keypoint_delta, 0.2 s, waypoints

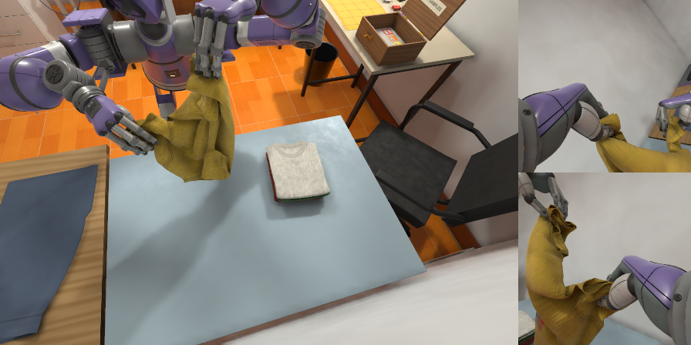R -224 445 316, 70 66 -26, 32 -62 -72, 0, tips 14 37 125, 22 50 126, 4 48 126, -12 47 122. L -87 291 368, -28 76 -59, 31 65 69, 4, tips 15 -33 125, 21 -52 126, 3 -52 126, -12 -47 122. Base. Camera 758, 3 88 48, 100 -4 0

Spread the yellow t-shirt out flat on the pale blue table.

R484477487484511486486510488t502515495i499492497m500495498r500500500 L496506505517498491524504496t501485496i499510496m501504498r500500500 B500500500
